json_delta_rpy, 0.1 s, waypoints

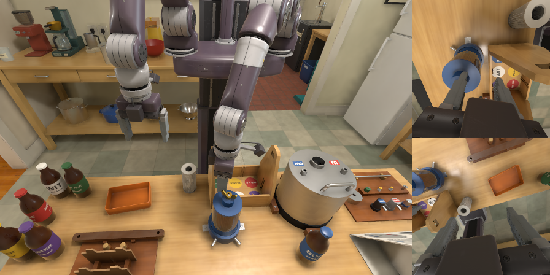R 423 -278 349, 0 0 -100, -12 -99 0, 94. L 485 -60 213, 0 1 -100, -97 25 1, 52. Base. Camera 851 -145 695, -76 6 -64, 6 100 2

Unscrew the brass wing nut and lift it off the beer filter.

{"right": {"position": {"x": 2.4, "y": -0.4, "z": -1.1}, "rotation": {"roll": 0.0, "pitch": 0.1, "yaw": 0.0}}, "left": {"position": {"x": 35.4, "y": 16.7, "z": -0.4}, "rotation": {"roll": -0.2, "pitch": 0.3, "yaw": -10.8}}, "base": {"forward": 0.2, "left": 0.2, "turn_left": 0.0}}
